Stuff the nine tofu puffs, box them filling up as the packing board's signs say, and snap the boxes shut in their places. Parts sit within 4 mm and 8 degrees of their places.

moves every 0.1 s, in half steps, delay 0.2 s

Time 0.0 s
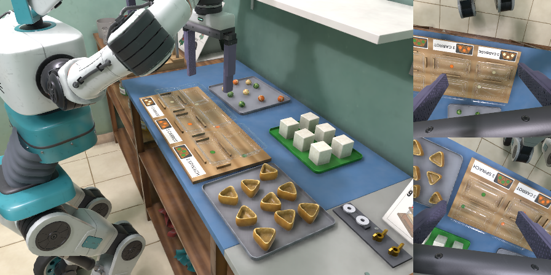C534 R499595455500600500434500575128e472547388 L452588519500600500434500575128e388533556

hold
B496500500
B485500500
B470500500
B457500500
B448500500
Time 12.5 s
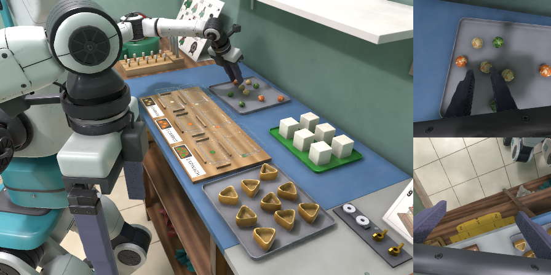C534 R469594332500600500509500600128e402547305 L530647572536587535570500428029e433591566

L517534509
L508522507
hold
hold
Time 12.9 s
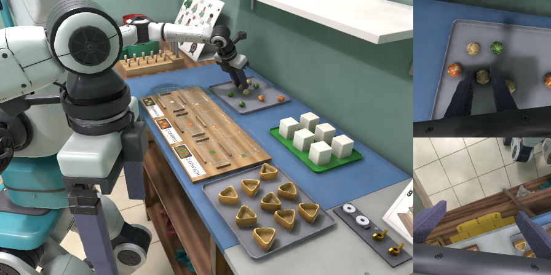C534 R469594332500600500509500600128e402547305 L535654574536587535570500428029e437593565

hold
hold
L500500500501500502497
hold
hold
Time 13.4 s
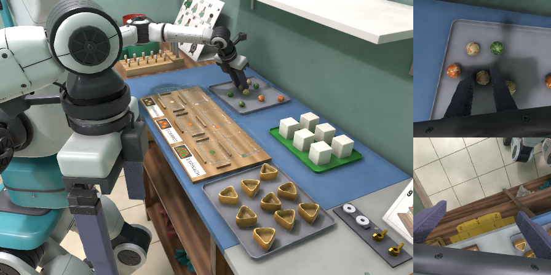C534 R469594332500600500509500600128e402547305 L535654574535587535570500428029e437593565

hold
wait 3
L500500500499500498497
hold
L500500500500500500500
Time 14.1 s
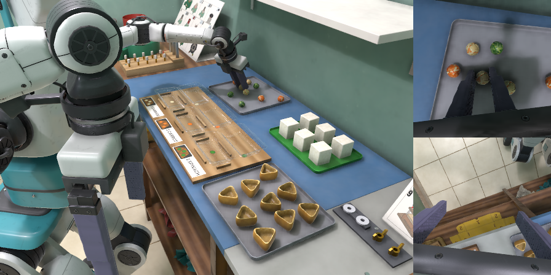C534 R469595332500600500509500600128e402547305 L535654574536587535570500428026e437593565

hold
L500500500
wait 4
L499476496
L499450486
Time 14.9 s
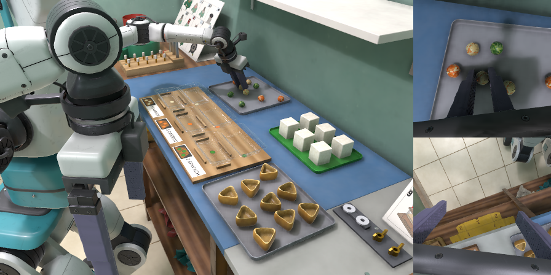C534 R469595332500600500509500600128e402547305 L535654574536587535570500428023e437593565

L500426464
L499418440
L497436414e531488488
L495462392e538494484
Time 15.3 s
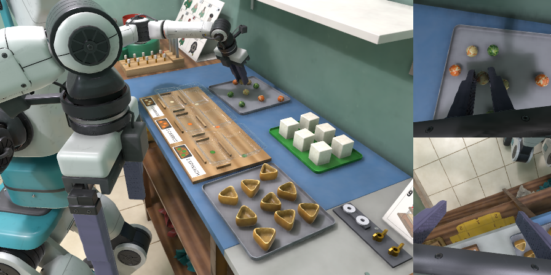C534 R469594332500600500509500600128e402547305 L535639566536587535570500428023e439591564

L496484380e546504477
L496496377e555508470
L496502377e560508464
L496502377e567510453
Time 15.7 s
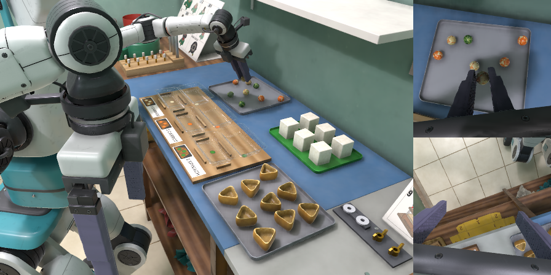C534 R469595332500600500509500600128e402547305 L533634541536587535570500428023e449591559

L495500375e568510448
L495502375e571504438
L495502375e567484436
L495500375e563456434
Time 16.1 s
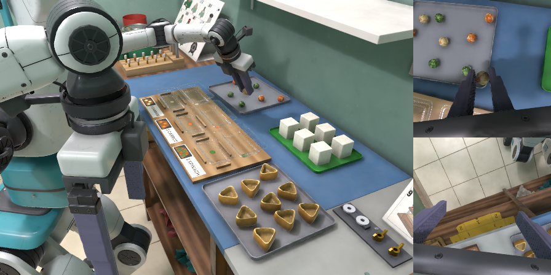C534 R469595332500600500509500600128e402547305 L533634514536587535570500428023e464593548

Re500502500 L496500377e558438425
L496500377e554436416
L495500375e546430406
L494500378e539440400
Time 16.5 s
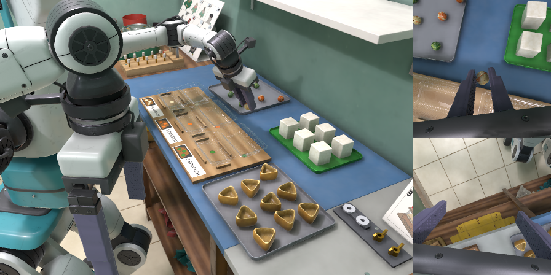C534 R469595332500600500509500600128e402547305 L532634490536586535570500428023e477581531

L494498378e534468393
L495500375e526476386
L495502375e517476384
L496504377
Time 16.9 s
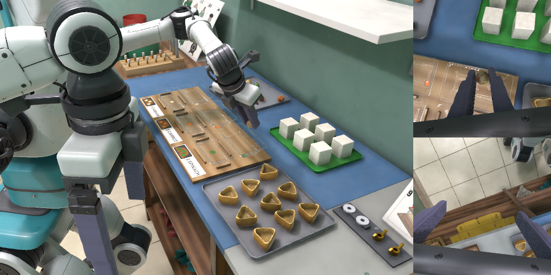C534 R469595332500600500509500600128e402547305 L531634462535587536570501429023e485572507

L495512382
L494520391
L497518414
L498514441
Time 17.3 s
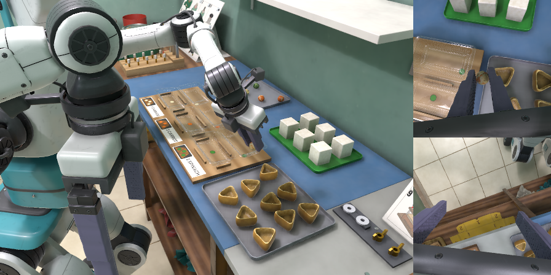C534 R469595332500600500509500600128e402547305 L530636436535587536570501429023e486572481

L501508472
L501504492
hold
hold
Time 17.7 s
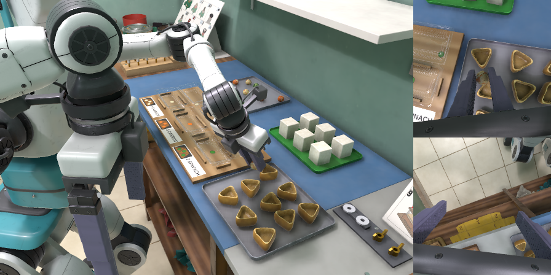C534 R469595332500600500509500600128e402547305 L529639425535587535570501428023e484574473

L502500503
L515508516
L530516530
L541522537
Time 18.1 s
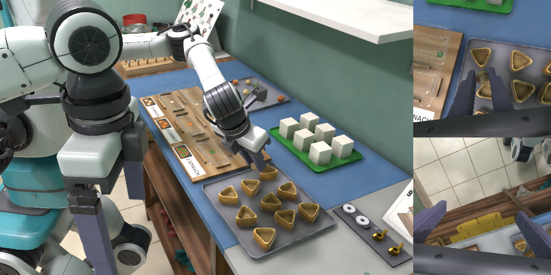C534 R469595332500600500509500600128e402547305 L531639426536587535570500428023e485575475

L541522537
L529526528
L516528518
L509518508
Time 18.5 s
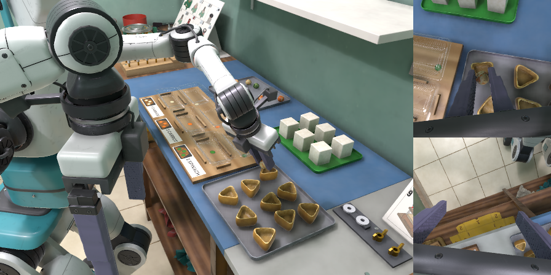C534 R469595332500600500509500600128e402547305 L538644433535587535570500428023e486577479

hold
L499500498
hold
hold
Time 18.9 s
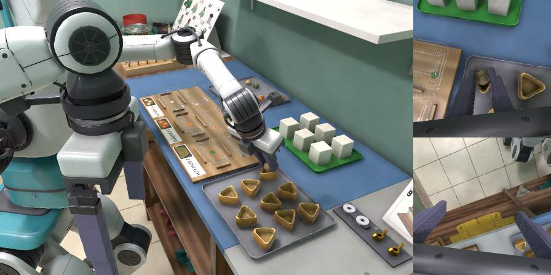C534 R469594332500600500509500600128e402547305 L540647435536587535570500428023e486579480

L500500500
L500500500500500500505
hold
hold
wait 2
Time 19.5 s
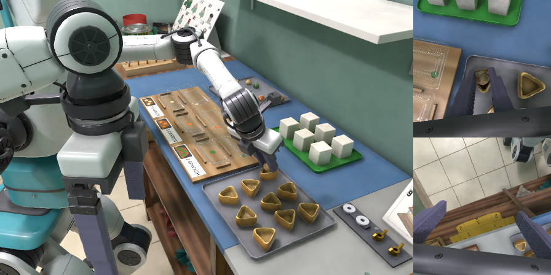C534 R469595332500600500509500600128e402547305 L539647435536587535570500428028e486579480

hold
L500486503
L500464507
L500446530
L499442564
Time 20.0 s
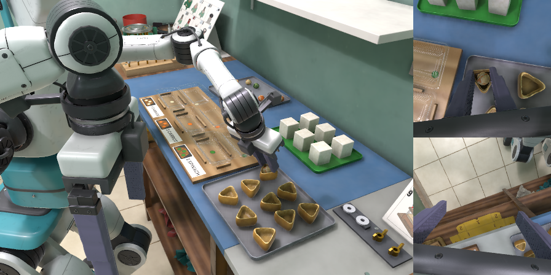C534 R469595332500600500509500600128e402547305 L540643436536587535570500428028e486577481

L499454597
L496480616
L495496625
L496500626
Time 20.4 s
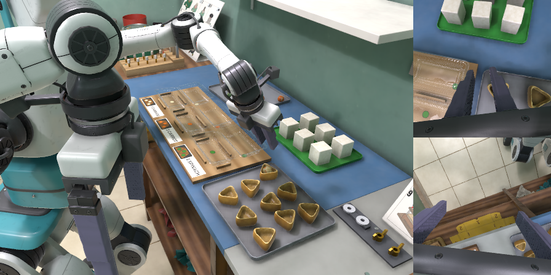C534 R469595332500600500509500600128e402547305 L539634455536587534569500428028e486571501

L498500628
L498502628
L496502626
L496500626e447502589
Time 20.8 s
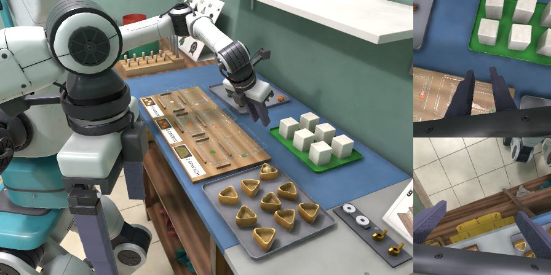C534 R469595332500600500509500600128e402547305 L538634483536587534569500428028e478571526

L496500626e441502584
L498500625e437510579
L498500625e437512569
L496500626
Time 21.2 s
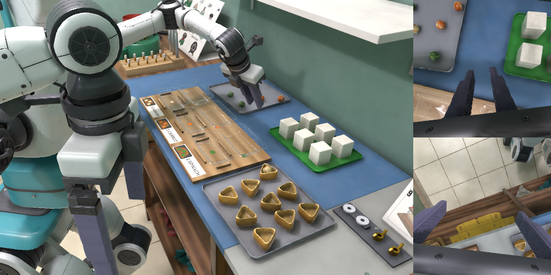C534 R469595332500600500509500600128e402547305 L537634507536587534570500428028e465573545

L496502626
L498508625
L496524619
L497542611
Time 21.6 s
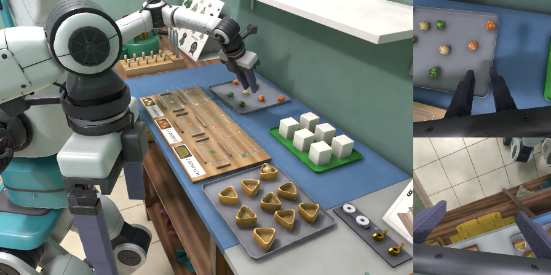C534 R469595332500600500509500600128e402547305 L537635535536587534570500428028e450577558

L497548591
L499540564
L498526537
L499512516
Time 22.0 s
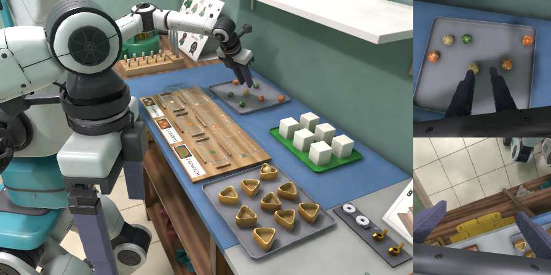C534 R469594332500600500509500600128e402547305 L536643557535587534570500428028e442582563

hold
hold
hold
hold
L504516502
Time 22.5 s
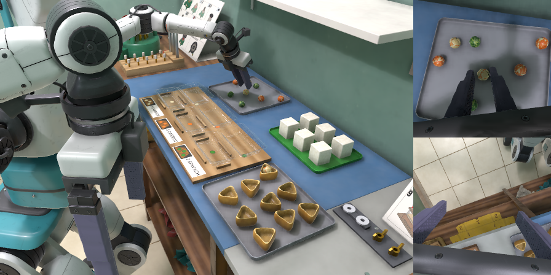C534 R469595332500600500509500600128e402547305 L536646561536587535570500428028e441582563

L509532505
L509536508
L509532508e505498496
L504520505
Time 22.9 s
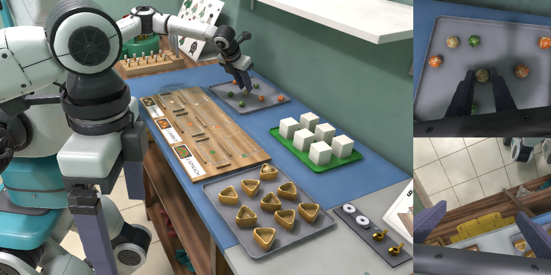C534 R469595332500600500509500600128e402547305 L537651562535587535570500428028e443583562

hold
L500500500
hold
L500500500500500500497
hold
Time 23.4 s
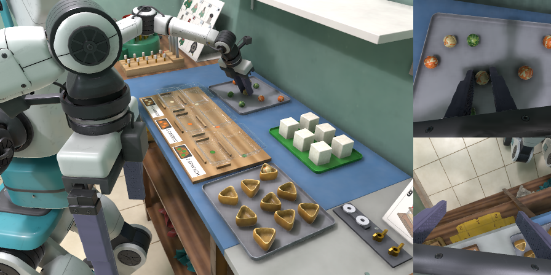C534 R469594332500600500509500600128e402547305 L538654562536587535570500428028e443583562

hold
L500500500
hold
hold
hold
hold
L500500500500500500497
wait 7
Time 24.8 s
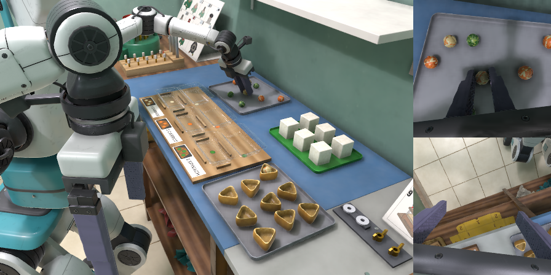C534 R469595332500600500509500600128e402547305 L538654562536587535570500428023e443583562

hold
L501476494
L499450486
L496426465
L492418443
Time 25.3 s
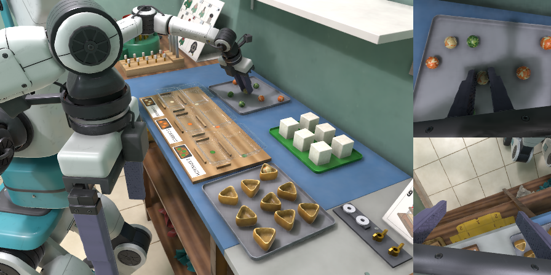C534 R469594332500600500509500600128e402547305 L538648561536587535570500428022e443582562

L491434413
L490462392
L487486381e545476470
L484498378
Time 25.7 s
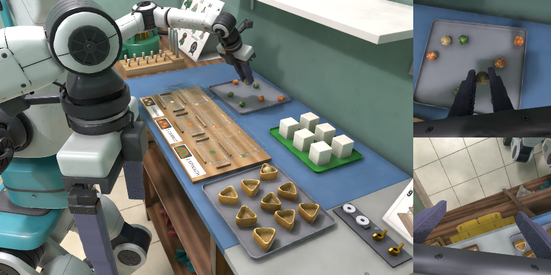C534 R469595332500600500509500600128e402547305 L536634543536587535570500428022e448578559

L486500377
L486502377
L485502375
L486500377e563480431
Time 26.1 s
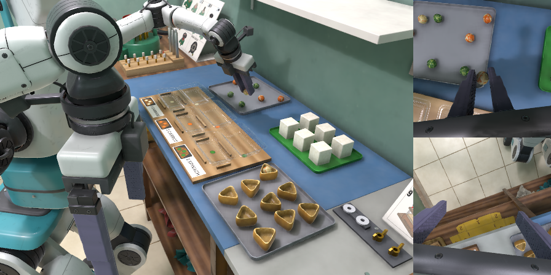C534 R469594332500600500509500600128e402547305 L533634516536586535570500428022e460574550

L486500377
L486500377
L484502378
L486500377
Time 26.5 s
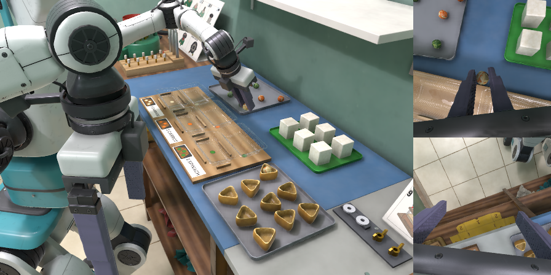C534 R469595332500600500509500600128e402547305 L529634485536587535570500428022e474571533

L486500377e541490395
L486500377
L486498377
L484500378e512482385
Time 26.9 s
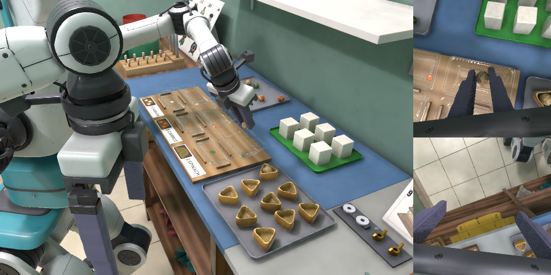C534 R469595332500600500509500600128e402547305 L526634458535587535570501429022e484569510

L486504377e501480380
L486508377
L487520384
L488526393
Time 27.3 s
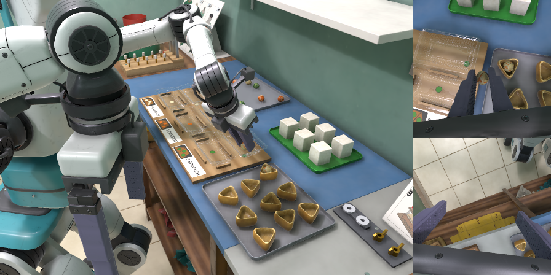C534 R469595332500600500509500600128e402547305 L523635434535587536570501429022e485567483

L491526419
L493522445
L499514473
hold
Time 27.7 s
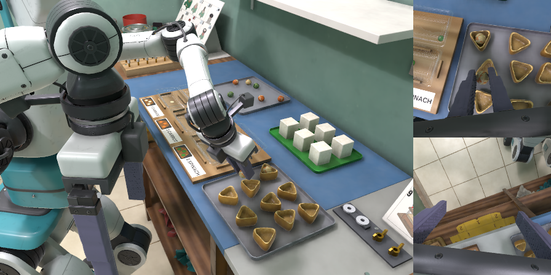C534 R469595332500600500509500600128e402547305 L521641415535587535570501429022e481572465

hold
hold
L517508515
L529518528
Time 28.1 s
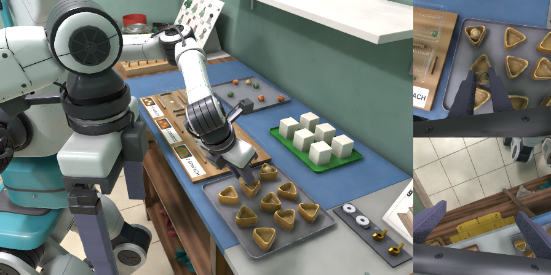C534 R469594332500600500509500600128e402547305 L521641415536587535570500428022e481573464

L526528528
L518530517
L508518507
hold
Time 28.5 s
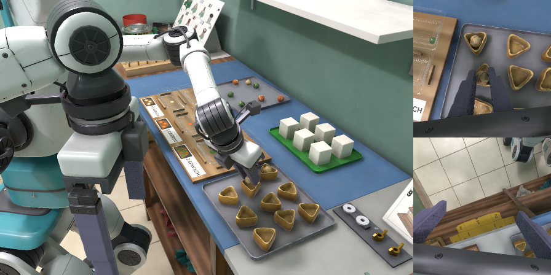C534 R469594332500600500509500600128e402547305 L526646420535587535570500428022e483576468

L500500500
hold
L500500500500500500506
hold
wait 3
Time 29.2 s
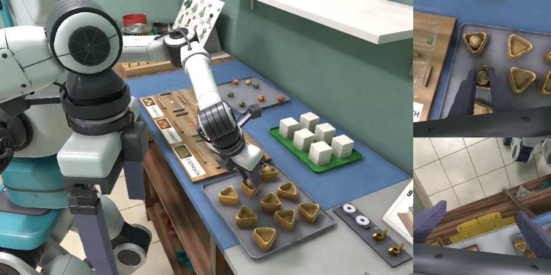C534 R469595332500600500509500600128e402547305 L526647420536587535570500428028e483576468

hold
L501496502
L501476504
L501454514
L504442545500502500500
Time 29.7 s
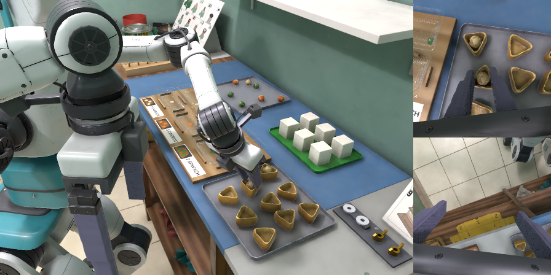C534 R469595332500600500509500600128e402547305 L527646420536587535570500428028e483575469

L508444580500504500500
L511466605500506500500
L510490618500506500500
L510502624501506502500
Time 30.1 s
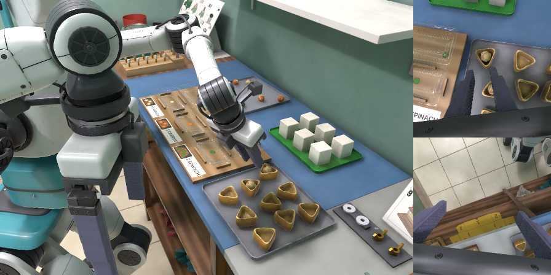C534 R469595332500600500509500600128e402547305 L528634433537587534568499427028e485567486

L512500624501508502500
L512500624501508502500
L511500625501506502500
L511500625501506502500e456502610
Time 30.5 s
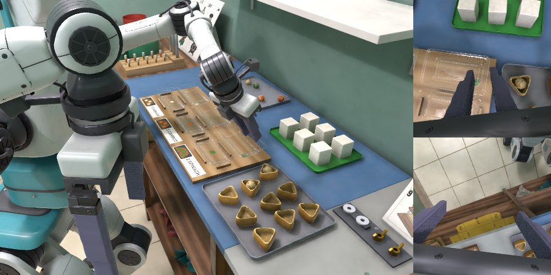C534 R469595332500600500509500600128e402547305 L530634460539587531563499423028e482566514

L511500623500508500500e446502604
L510500624500508500500
L512500624502506499500
L512500624503506500500
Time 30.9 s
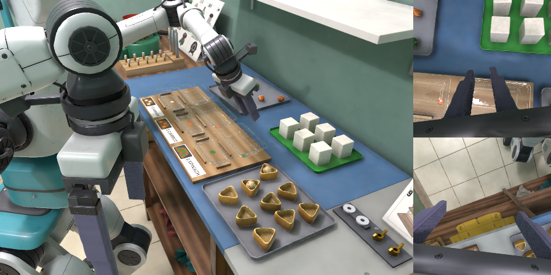C534 R469595332500600500509500600128e402547305 L533634491541587528558499418028e470568538

L511500623501508502500
L510500624500508500500e428518563
L511500625500508500500
L512500624500508500500
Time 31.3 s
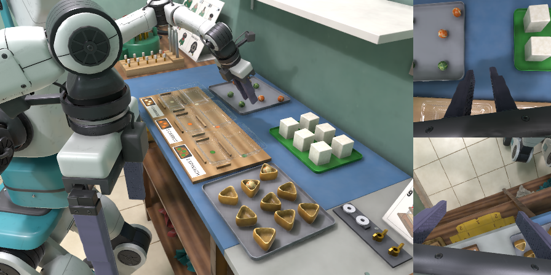C534 R469595332500600500509500600128e402547305 L535634518542587526553500415028e454573554

L511500623502508499500
L511500623502508499500
L511500623502508499500
L511508623500506500500
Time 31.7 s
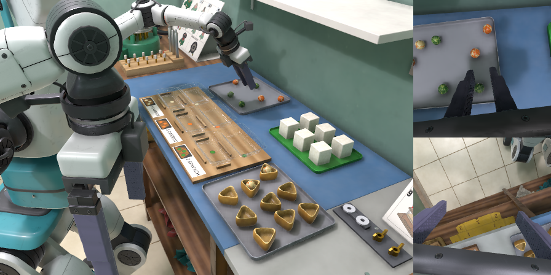C534 R469594332500600500509500600128e402547305 L537634542544587524548500412028e441578563

L510516621500506500500
L511532613502506499500
L508546600502506499500e494504502
L507544575
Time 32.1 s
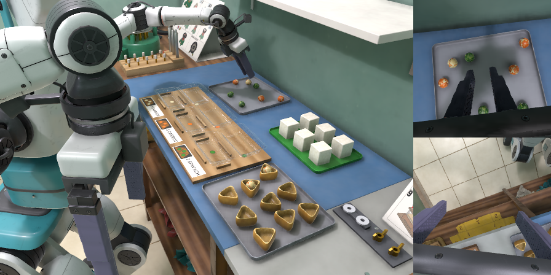C534 R469594332500600500509500600128e402547305 L540638572545587521543499410028e435582566

L505532549502504499500
L501520522
L502506506
hold
